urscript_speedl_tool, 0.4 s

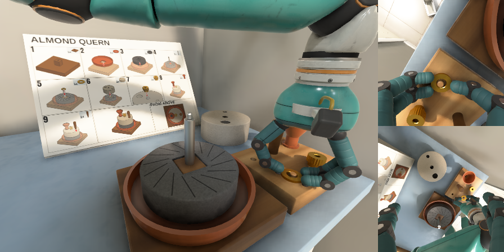R 111 -116 368, 0 100 0, 89 0 -46, 126, tips 0 -75 146, 12 74 147, -12 75 146. L 166 173 212, 0 100 1, -87 -1 50, 23, tips 0 22 130, 12 -18 131, -12 -18 131. Base. Head 8 22. Camera 1006, 0 37 93, 100 0 0

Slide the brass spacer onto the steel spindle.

speedl(in_tool([0.000, 0.000, 0.000, 0.00, 0.00, 0.00]), a=5) # right
rq_move(0) # right
set_thumb([0.000, 0.000, 0.000]) # right
set_index([0.000, 0.000, 0.000]) # right
set_middle([0.000, 0.000, 0.000]) # right
speedl(in_tool([0.000, 0.000, -0.020, 0.00, 0.00, 0.00]), a=5) # left
rq_move(239) # left
set_thumb([0.000, 0.000, 0.000]) # left
set_index([0.000, 0.000, 0.000]) # left
set_middle([0.000, 0.000, 0.000]) # left
set_base([0.000, 0.000, 0.000])
set_head([0.00, 0.00])
